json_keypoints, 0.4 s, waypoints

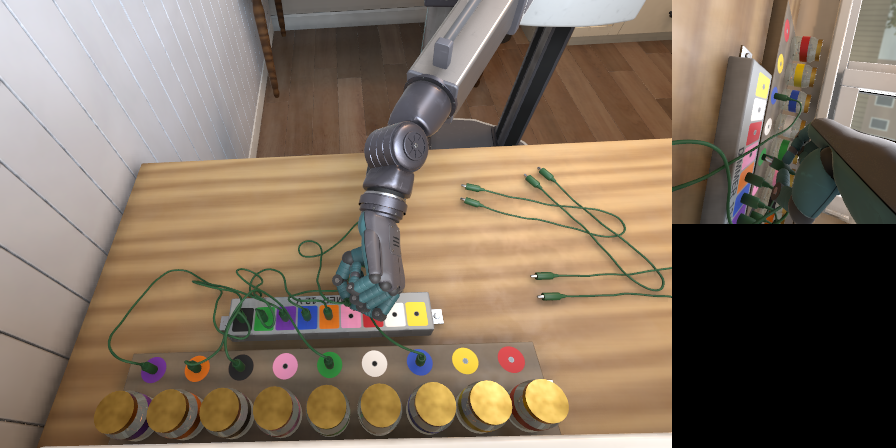R 838 -355 83, 51 -65 -56, 79 62 1, 0, tips 16 36 105, 19 57 104, 7 32 69, -7 28 63, -17 31 56. Base. Camera 1030 -317 582, -55 -11 -83, -13 99 -5
{"arm": {"points": [775.8, -276.8, 150.1, 829.7, -360.9, 82.9, 845.5, -348.6, 83.0], "thumb": [16.4, 36.4, 105.1], "index": [19.3, 56.6, 103.7], "middle": [7.1, 31.8, 68.9], "ring": [-7.5, 28.5, 63.1], "little": [-16.9, 31.0, 55.8]}, "base": [0.0, 0.0, 0.000]}

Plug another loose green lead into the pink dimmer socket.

{"arm": {"points": [781.8, -285.0, 169.1, 829.8, -361.9, 89.9, 845.5, -349.6, 89.9], "thumb": [18.6, 47.7, 97.9], "index": [21.3, 46.4, 97.5], "middle": [7.0, 32.2, 68.9], "ring": [-7.7, 28.5, 62.4], "little": [-16.8, 30.8, 56.4]}, "base": [-0.1, 0.1, 0.000]}
